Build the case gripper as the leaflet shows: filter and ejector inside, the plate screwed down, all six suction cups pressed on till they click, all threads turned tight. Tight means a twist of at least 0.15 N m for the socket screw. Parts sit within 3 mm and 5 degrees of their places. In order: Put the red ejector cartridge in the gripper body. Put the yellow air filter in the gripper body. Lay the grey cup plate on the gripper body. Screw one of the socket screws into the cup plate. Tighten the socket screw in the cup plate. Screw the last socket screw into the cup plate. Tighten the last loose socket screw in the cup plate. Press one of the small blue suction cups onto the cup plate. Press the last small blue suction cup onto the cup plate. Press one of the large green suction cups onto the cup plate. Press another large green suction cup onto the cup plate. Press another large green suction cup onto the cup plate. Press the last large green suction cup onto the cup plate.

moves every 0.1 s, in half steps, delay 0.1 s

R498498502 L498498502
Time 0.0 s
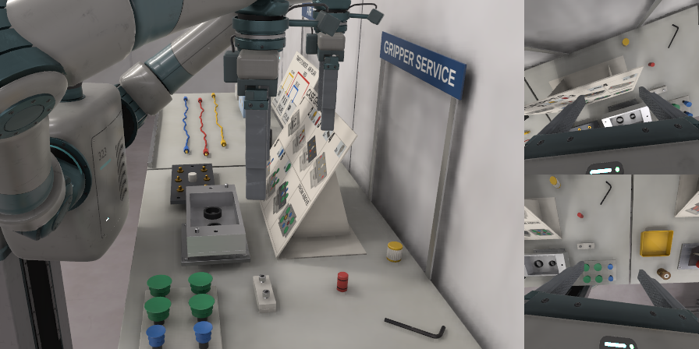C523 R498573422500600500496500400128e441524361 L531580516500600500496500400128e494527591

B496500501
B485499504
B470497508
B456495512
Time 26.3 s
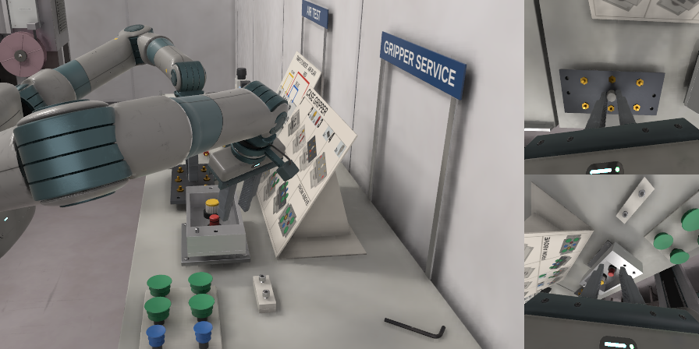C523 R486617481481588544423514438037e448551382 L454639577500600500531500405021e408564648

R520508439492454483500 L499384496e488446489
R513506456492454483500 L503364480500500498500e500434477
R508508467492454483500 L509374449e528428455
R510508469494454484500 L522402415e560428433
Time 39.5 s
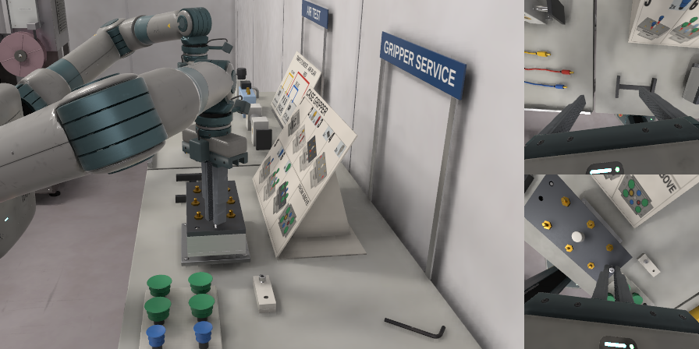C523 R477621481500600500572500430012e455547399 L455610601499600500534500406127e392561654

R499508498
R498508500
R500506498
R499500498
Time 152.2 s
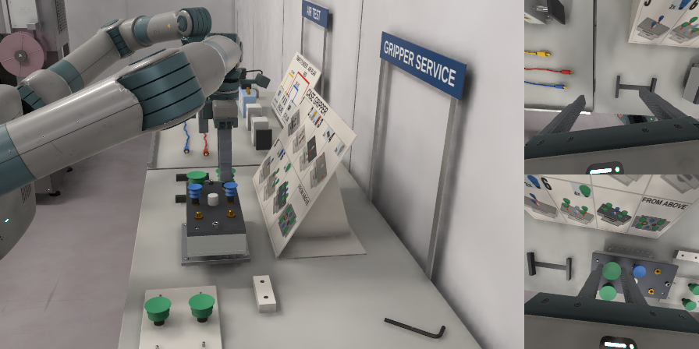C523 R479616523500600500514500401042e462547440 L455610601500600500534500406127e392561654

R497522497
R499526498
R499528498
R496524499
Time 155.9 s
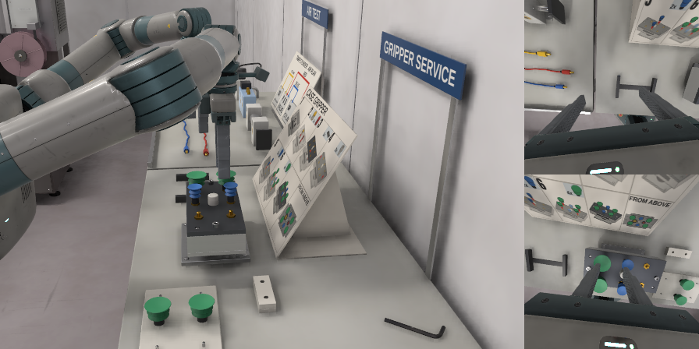C523 R478610514500600501514500401054e461546430 L455610601500600500534500406127e392561654

R489496363e477502379
R489496363498500501500e473510378
R489496363e468514381
R492502362e464520382
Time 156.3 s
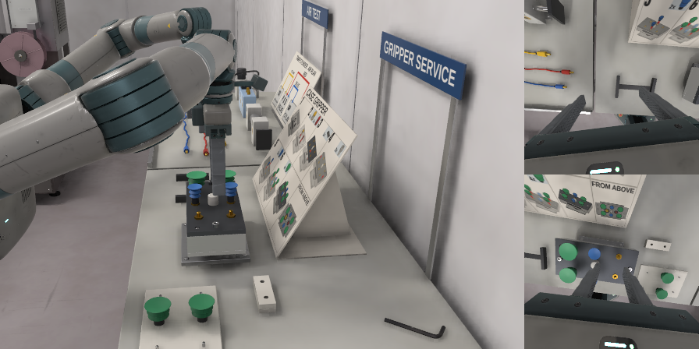C523 R477610492501600501514501401054e458546409 L455610601500600500534500406127e392561654

R492510362e460526383
R491524366e457532386
R490536369
R491548374
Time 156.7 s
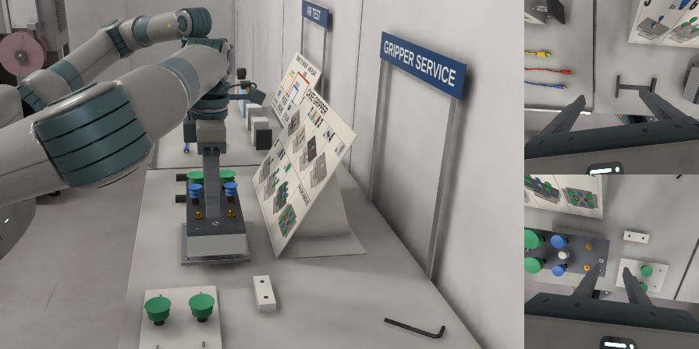C523 R476611470500600500514500401054e451549389 L455610601499600500534500406127e392561654

R492556376
R493564381
R491570388e449554415
R492570418
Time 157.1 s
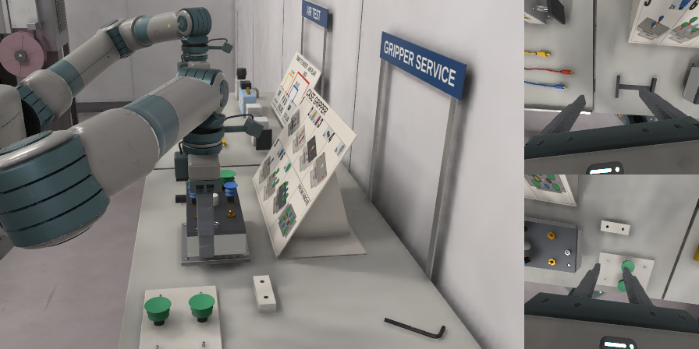C523 R475620450500600500514500401054e443558371 L455610601500600500534500406127e392562654

R494564449
R496546476
hold
hold
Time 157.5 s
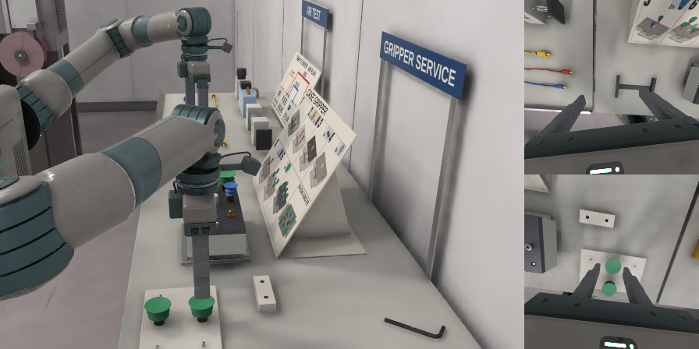C523 R475631439500600500514500401054e438565363 L455610601500600500534500406127e392562654

hold
hold
R497516495
R496532493
R496544493
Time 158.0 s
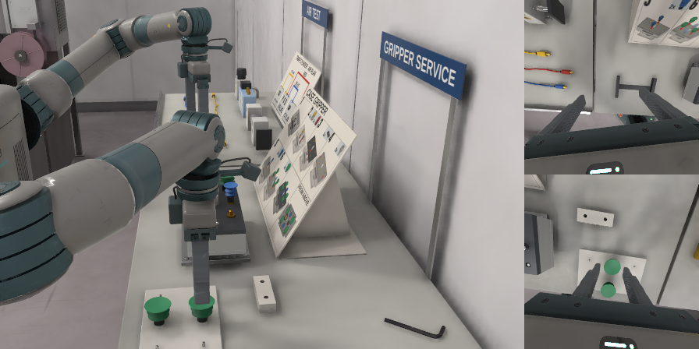C523 R475632439500600500514500401054e438566362 L455610601499600500534500406127e392562654

R497542495
R499528498
hold
hold
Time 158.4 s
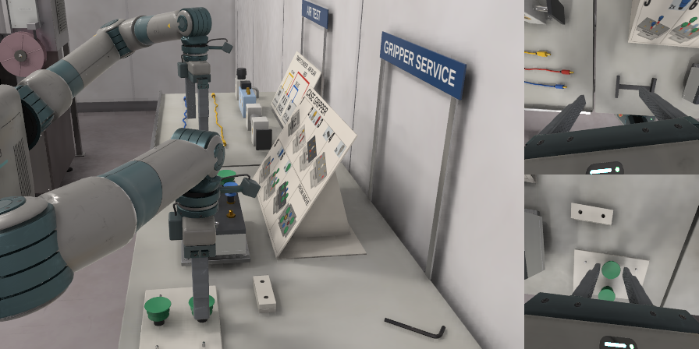C523 R474639438500600500514500401054e438569362 L455610601499600500534500406127e392562654

hold
R498498500500500498460
R498498500500500498460
R498498500500500500460
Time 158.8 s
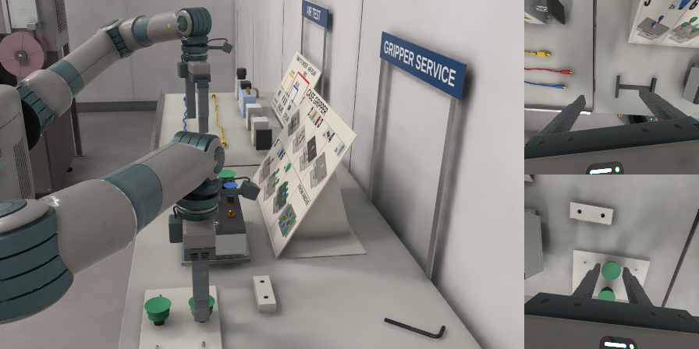C523 R474640438500600500514500401042e438570361 L455610601499600500534500406127e392562654

R498498500502500500490
R498494500500500500490
R498470500500500500490
R498440501e497468505
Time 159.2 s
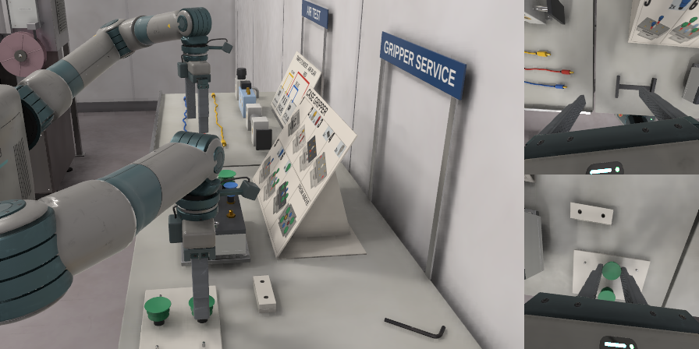C523 R474640438500600500514500401042e438570361 L455610601499600500534500406127e392562654

R497406512e499450514
R493386527e505436528
R491384553e521432549
R488390580e533430566
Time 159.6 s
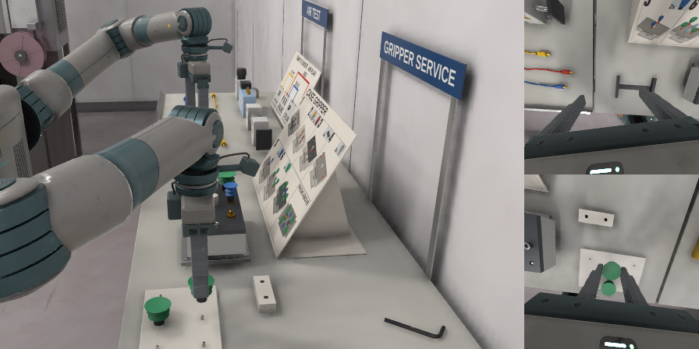C523 R474627440500600500514500401042e437563363 L455610601499600500534500406127e392562654

R486400596e540430580
R486408606e540432588
R484422613e542438597
R481440623e543446606
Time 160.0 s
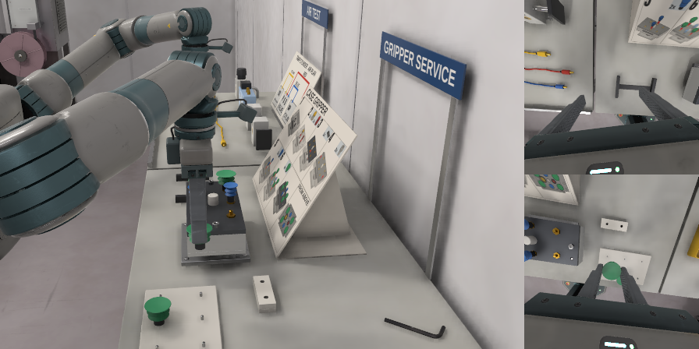C523 R473610454500600500514500401042e443551375 L455610601499600500534500406127e392561654

R481464631e546456613
R483486634e545466617
R483510626e543482608
R485530608e539498592
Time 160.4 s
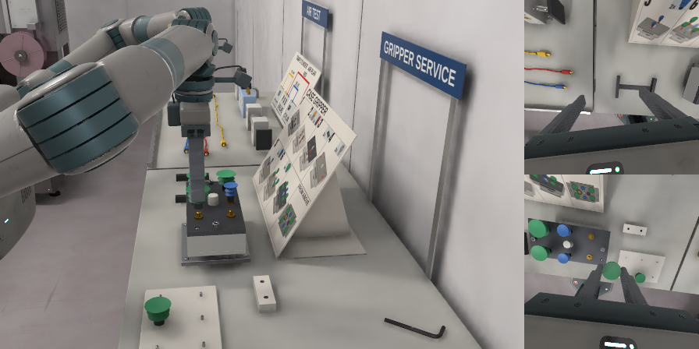C523 R470603474500600499514499401042e450543393 L455610601499600500534500406127e392561654

R488546573e532514562
R493552537e525522533
R495540513
R498522501
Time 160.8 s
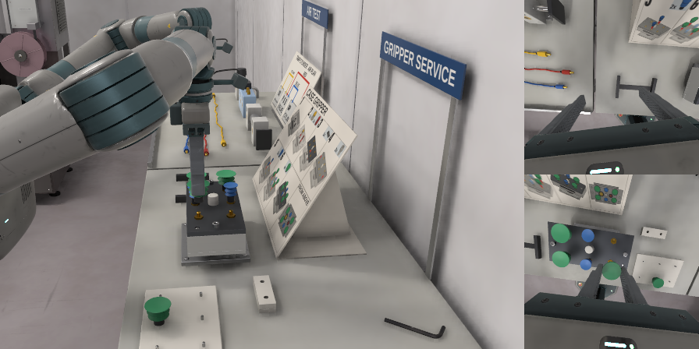C523 R468609489500600499514499401042e455543405 L455610601499600500534500406127e392562654

hold
hold
hold
hold
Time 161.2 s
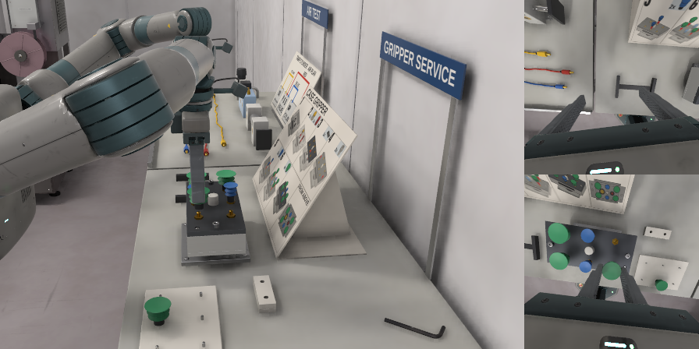C523 R468612490500600500514500401042e456544405 L455610601500600500534500406127e392561654

R497504497502502500500
R495508495
R495514495
R495516497
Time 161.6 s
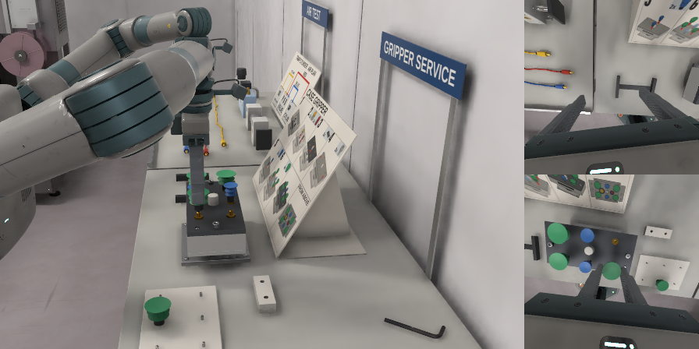C523 R468613490500600500514500401042e456545405 L455610601499600500534500406127e392561654

R497518497
R498520500
R499524498
R499522498
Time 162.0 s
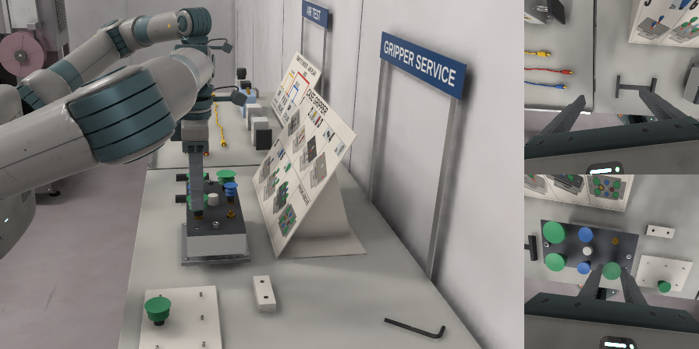C523 R468616489500600501513501401042e457546405 L455610601500600500534500406127e392561654

R499522498
R499526498
R499526498
hold
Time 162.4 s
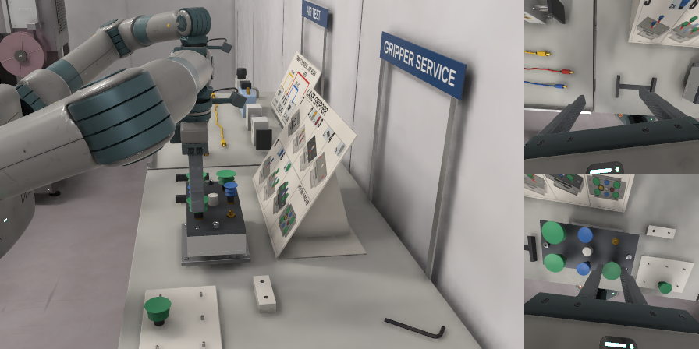C523 R468617490501600501513501401042e457547405 L455610601500600500534500406127e392561654

R497518497
R497512497
R497502497
R497494497
R497492497
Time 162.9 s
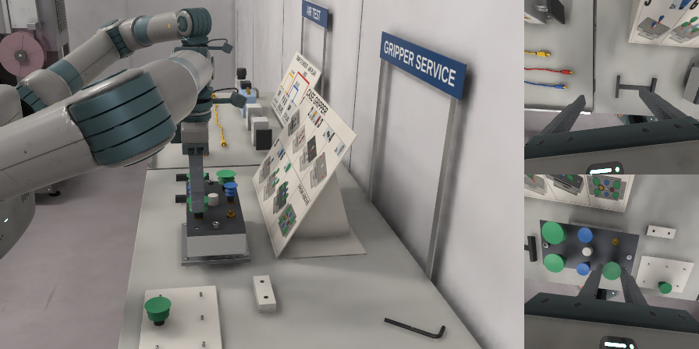C523 R468617490500600501513501401042e457547405 L455610601499600500534500406127e392561654

hold
hold
R497498497
hold
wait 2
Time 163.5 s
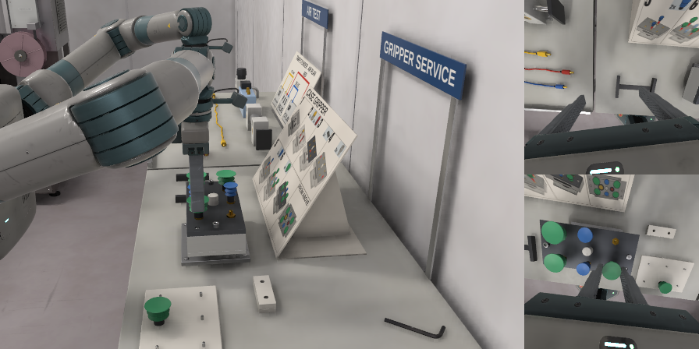C523 R468617490500600501513501401042e457548405 L455610601499600500534500406127e392561654

hold
hold
hold
hold
R499498498500500500512
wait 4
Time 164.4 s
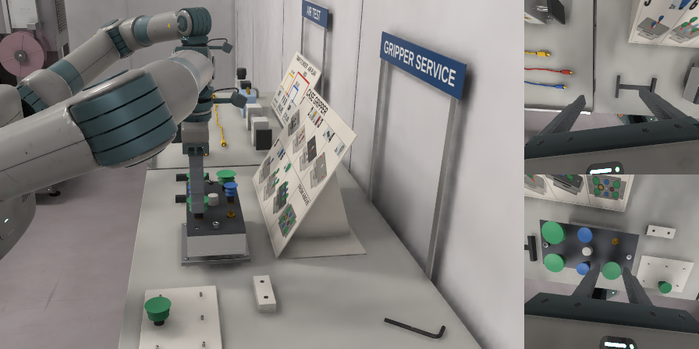C523 R468616489500600501513501401054e457548404 L455610601500600500534500406127e392561654

R497484497
R497460497
R491450471
R484460432
R474482392e458502403
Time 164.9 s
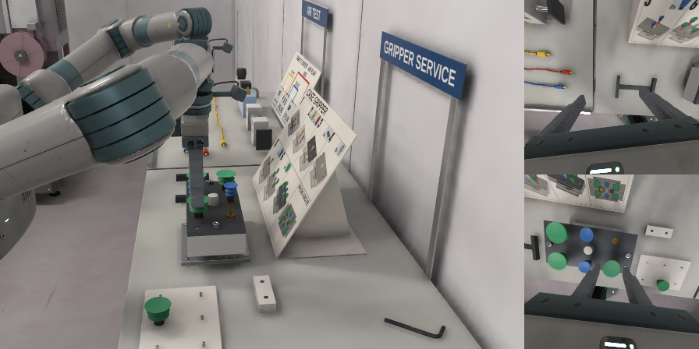C523 R468613489500600501513501401054e456546404 L455610601499600500534500406127e392561654

R469500370e449514384
R468516364
R468530366
R469544370
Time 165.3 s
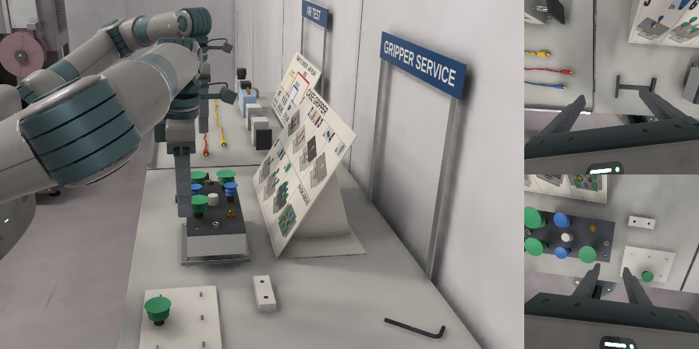C523 R463611470500600501513501401054e448547386 L455610601499600500534500406127e392561654

R468554372e437556389
R469562377e434560395
R470568381e428560399
R475570403498500500500
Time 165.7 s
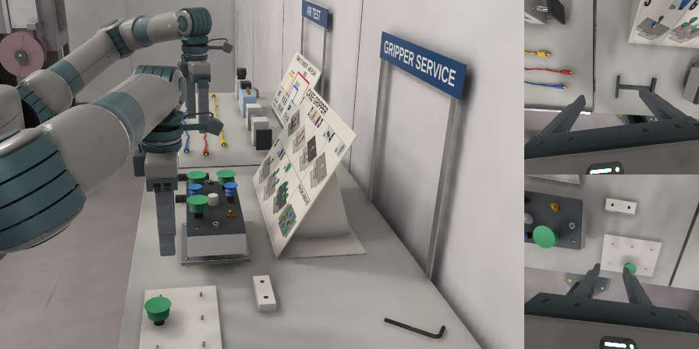C523 R459619450500600501513501401054e438556367 L455610601499600500534500406127e392562654

R481570435
R490554467
R495532486
hold
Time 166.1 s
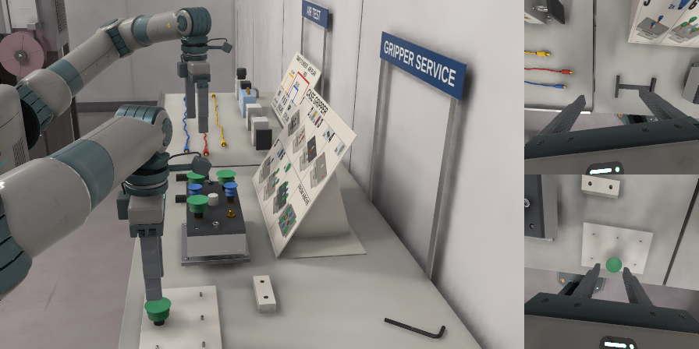C523 R456630437500600501513501401054e430565356 L455610601500600500534500406127e392561654

hold
hold
R501514496
R503530495
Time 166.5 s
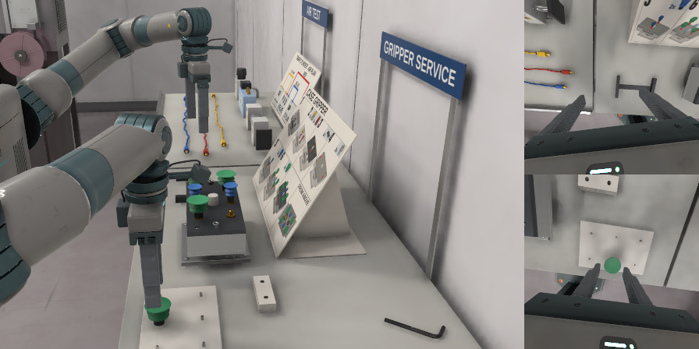C523 R456632436500600500513500401054e430566355 L455610601499600500534500406127e392561654

R503542495
R501542496
R499528498500500500500
hold
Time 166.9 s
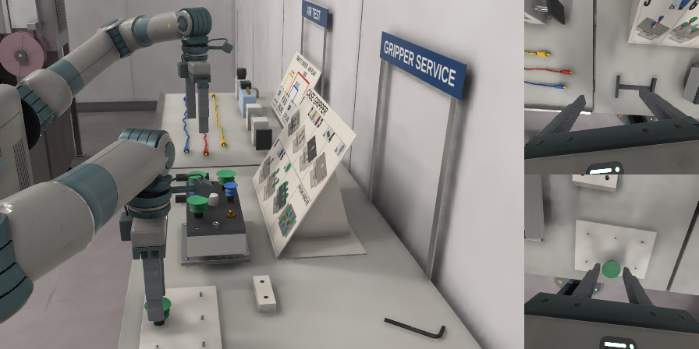C523 R456638436500600500513500401054e430569355 L455610601499600500534500406127e392561654

R498504500
hold
R498500500500500500460
R498498500500500500460
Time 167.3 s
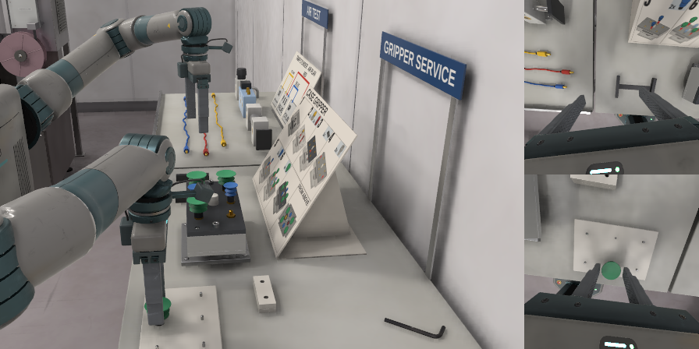C523 R456640436500600500513500401054e431570355 L455610601500600500534500406127e392561654

R498498500500500500460
R498498500500500500490
R498494500500500500490
R498470500500500500490
R500442502e497468505
R503408511e500446516
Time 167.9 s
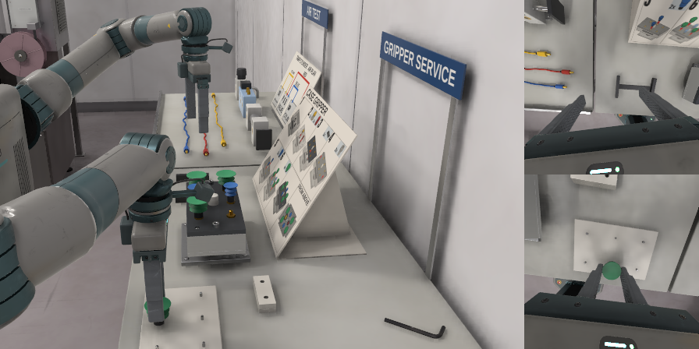C523 R456639436500600500513500401042e431570355 L455610601499600500534500406127e392561654

R512390526
R524390551
R535400575
R543410591
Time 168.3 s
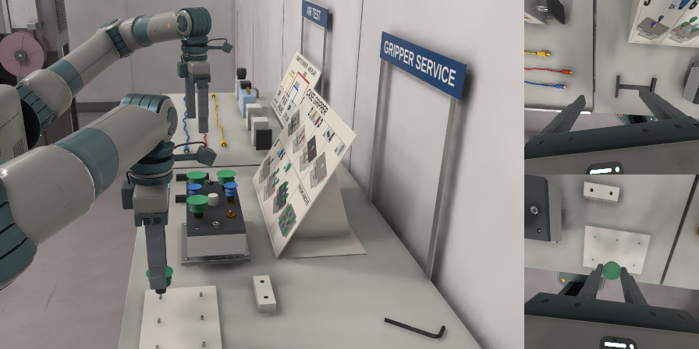C523 R458623439500600500513500401042e432561359 L455610601500600500534500406127e392561654

R547414599e560436598
R548422603e557440603
R550432605e555446609
R554452613e558460614
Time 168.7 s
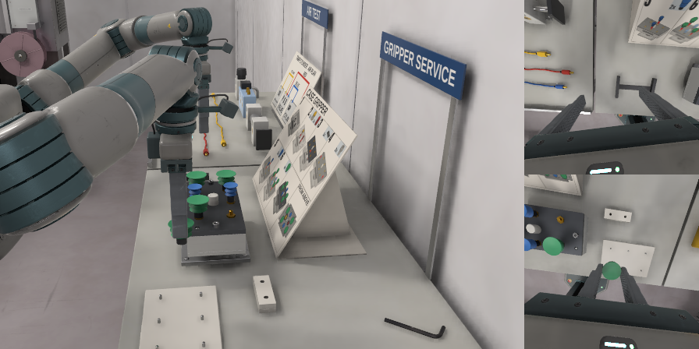C523 R466609455499600500513500401042e441550374 L455610601499600500534501406127e392561654

R557472617e559474618
R558490622e558484622
R558502620e554494621
R553516610e548506611
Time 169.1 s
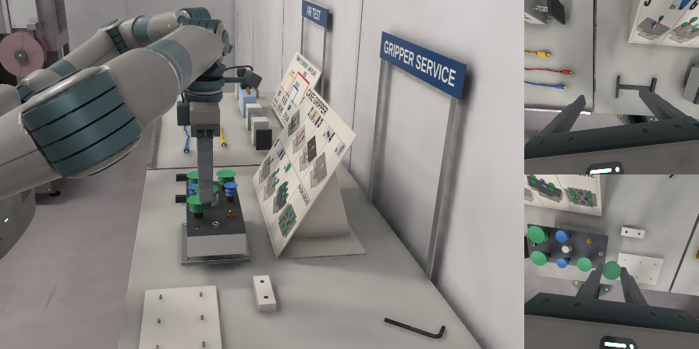C523 R474603471499600500513500401042e451544393 L455610601500600500534500406127e392561654

R544532594e541516593
R530546561
R516552533
R506540510
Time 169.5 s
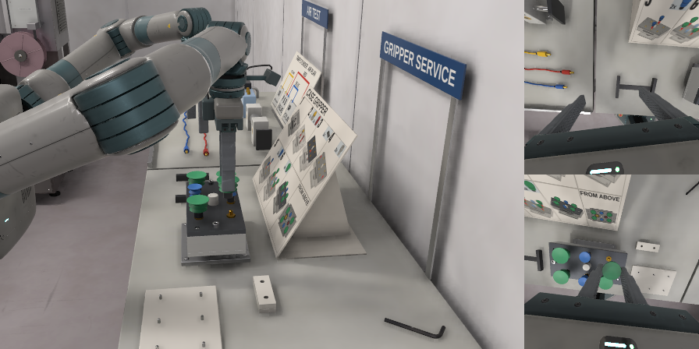C523 R483607490499600499513500401042e458545409 L455610601499600500534500406127e392561654

hold
hold
hold
hold
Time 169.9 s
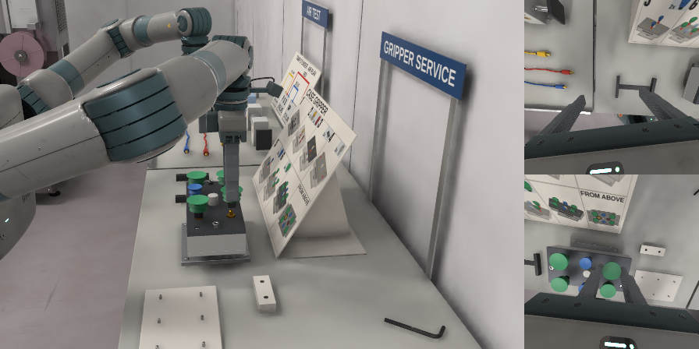C523 R484612492500600500513500401042e459548410 L455610601499600500534500406127e392561654

R496504499500498500500
R494508499
R494514499
R497516497
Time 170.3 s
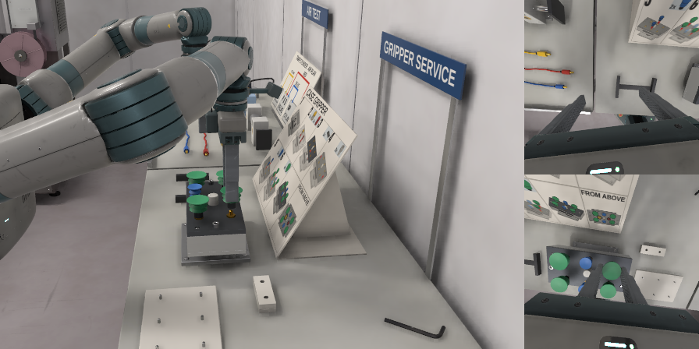C523 R484613492500600500514500401042e459549410 L455610601500600500534500406127e392561654

R497520497
R499522498
R497526497
R499524498
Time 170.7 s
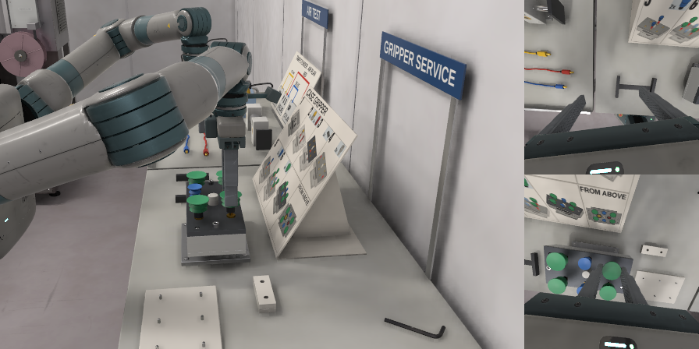C523 R484615492500600500514500401042e460550410 L455610601500600500534500406127e392561654

R499522498
R499526498500500500500
R499528498
R498524500
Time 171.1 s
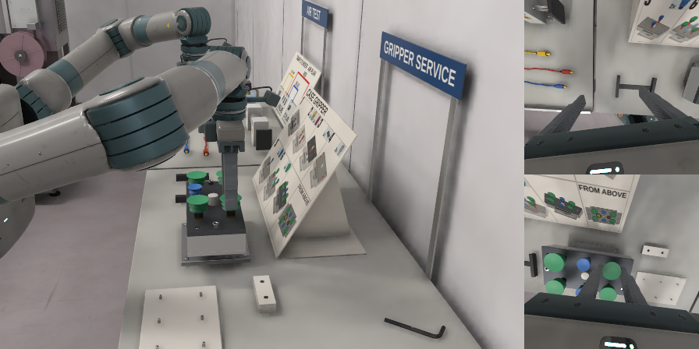C523 R484616492501600500514500401042e460551410 L455610601500600500534500406127e392561654

R498520500
R498512500
R498502500
R498494500
R498492500
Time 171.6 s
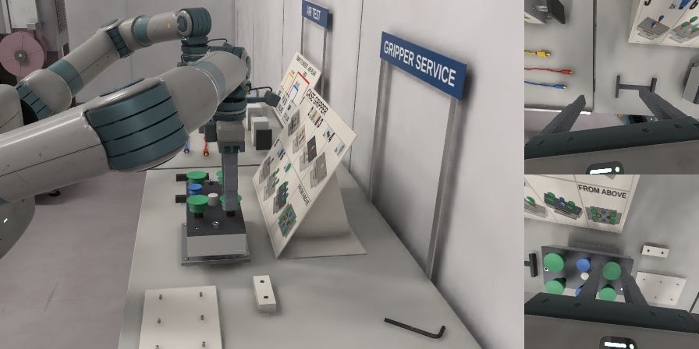C523 R484617492501600500514500401042e460551410 L455610601500600500534500406127e392561654

hold
hold
hold
R497498497
hold
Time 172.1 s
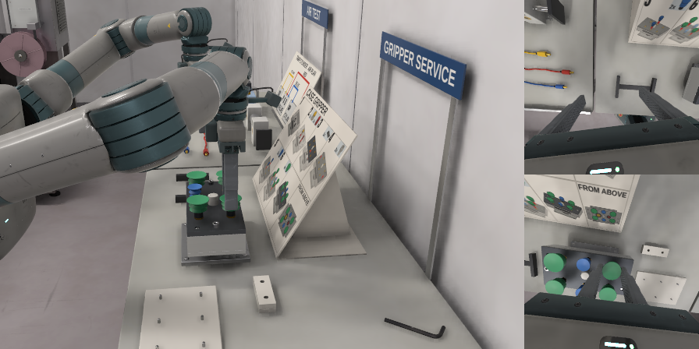C523 R484617492500600500514500401042e460551410 L455610601499600500534500406127e392561654

hold
hold
R498498500500500500512
hold
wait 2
